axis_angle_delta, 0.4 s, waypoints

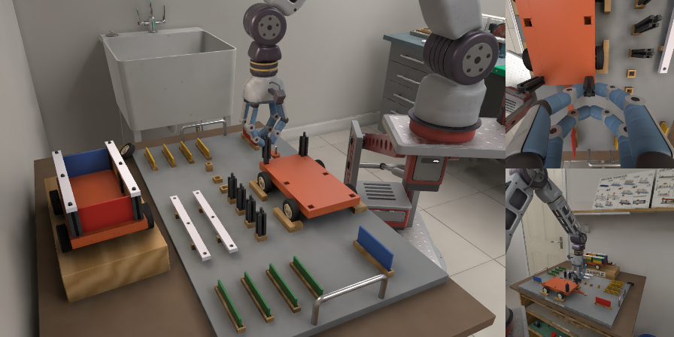R 442 -458 131, 1 1 -100, 49 -87 -1, 9, tips 18 -13 146, 18 12 146, -18 5 143, -18 -5 143. Base. Camera 1342 -412 546, -87 -7 -48, -8 100 1

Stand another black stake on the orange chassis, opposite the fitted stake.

position: 0.0 0.0 -1.3; gripper: 0.0; thumb: 0.0 2.0 -1.0; index: 0.0 -3.0 -1.6; middle: 0.0 -2.1 -1.2; ring: 0.0 2.1 -1.2
base: 0.0 0.0 0.0
